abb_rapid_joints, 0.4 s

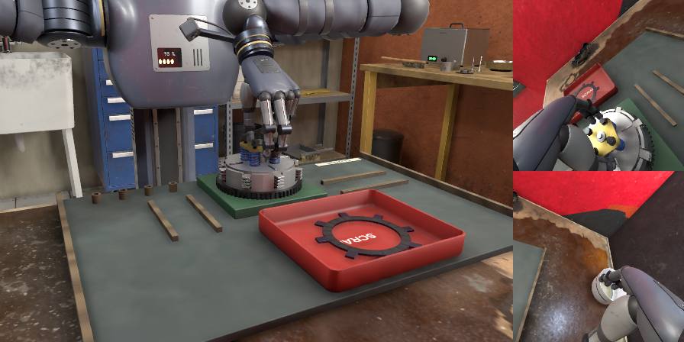R joints 110 70 -71 117 -102 106 -117, 461 -346 297, 0 0 -100, 92 -39 0, 96, tips 15 -12 123, 21 106 124, 4 106 125, -13 107 122, -28 104 102. L joints 95 28 -93 127 56 -93 101, 451 41 95, 1 -2 -100, -100 -5 -1, 61, tips 15 -7 124, 24 -83 125, 6 -83 126, -10 -41 57, -22 -41 52. Torso joints 520. Camera 1061 -232 268, -87 38 -31, 40 92 2
T_ROB_R: MoveAbsJ [109.9,69.5,-70.8,116.8,-102.0,106.5,-117.3], vmax, fine, tool0;
T_ROB_R: g_MoveTo 96.0;
T_ROB_R: Set_thumb [15.0,-12.0,123.1];
T_ROB_R: Set_index [21.1,105.6,124.2];
T_ROB_R: Set_middle [4.0,106.3,125.3];
T_ROB_R: Set_ring [-12.5,106.7,121.6];
T_ROB_R: Set_little [-28.1,104.4,102.2];
T_ROB_L: MoveAbsJ [94.9,28.2,-93.1,126.7,56.2,-93.5,101.4], vmax, fine, tool0;
T_ROB_L: g_MoveTo 61.3;
T_ROB_L: Set_thumb [14.8,-6.6,124.3];
T_ROB_L: Set_index [23.7,-83.0,125.4];
T_ROB_L: Set_middle [6.0,-82.7,125.6];
T_ROB_L: Set_ring [-9.8,-41.0,57.1];
T_ROB_L: Set_little [-21.7,-41.0,51.9];
Set_torso [520.0];

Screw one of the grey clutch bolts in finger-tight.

T_ROB_L: MoveAbsJ [95.3,28.4,-92.5,126.8,57.0,-93.8,101.2], vmax, fine, tool0;
T_ROB_L: g_MoveTo 64.7;
T_ROB_L: Set_thumb [14.8,-6.8,124.3];
T_ROB_L: Set_index [23.6,-86.5,125.3];
T_ROB_L: Set_middle [6.0,-86.2,125.5];
T_ROB_L: Set_ring [-9.8,-40.5,63.3];
T_ROB_L: Set_little [-21.1,-39.2,57.3];
